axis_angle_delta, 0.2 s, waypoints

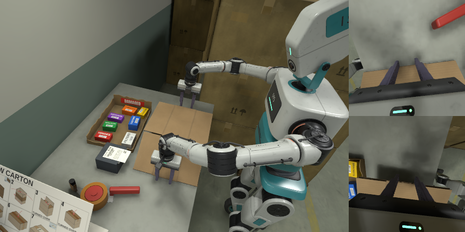R 519 -255 137, 0 -5 -100, -100 2 0, 55. L 525 204 12, 0 1 -100, 100 -1 0, 55. Base. Camera 420 826 911, 12 -77 -62, -97 -23 10

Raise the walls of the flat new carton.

right position: 0.1 3.5 3.4; rotation: -1.00 -0.02 0.00 4.9
left position: -0.1 -1.2 0.1; rotation: -1.00 0.03 0.00 6.4
base: 0.0 0.0 0.0
